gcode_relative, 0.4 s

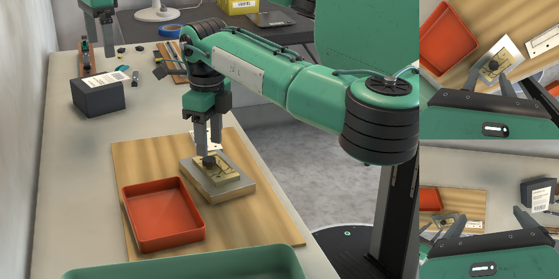R 631 -287 247, 0 0 -100, 0 -100 0, 110. L 525 8 107, 0 0 -100, -83 -55 0, 48. Camera 940 818 604, -40 -78 -47, -88 47 -3

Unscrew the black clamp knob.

T2 G91 G1 X-6.9 Y-7.4 Z-4.1 A-0.1 B0.1 C-11.5 S48.4
